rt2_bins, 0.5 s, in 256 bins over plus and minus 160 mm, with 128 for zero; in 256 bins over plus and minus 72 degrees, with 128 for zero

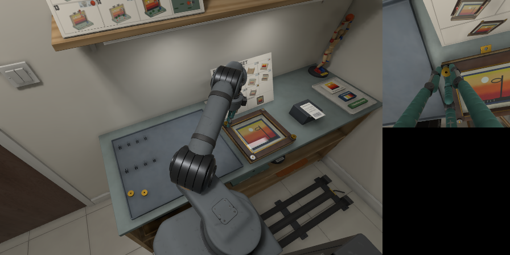R 529 -330 57, 0 0 -100, 50 -86 0, 25. Base. Head -26 50. Camera 10 135 823, 58 -28 -77, -43 -90 0

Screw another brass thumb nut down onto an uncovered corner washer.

0 128 128 128 128 128 34 212 128 128 128 128 128
